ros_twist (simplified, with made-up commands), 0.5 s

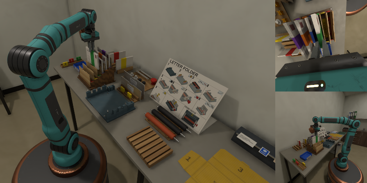R 458 259 251, 0 0 -100, -100 8 0, 10. Camera -162 -809 802, 58 56 -59, 72 -69 6

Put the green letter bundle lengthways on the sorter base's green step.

twist: {linear: {x: 0.003, y: -0.001, z: -0.093}, angular: {x: 0.00, y: 0.00, z: 0.00}}
gripper: {position: 0.000}
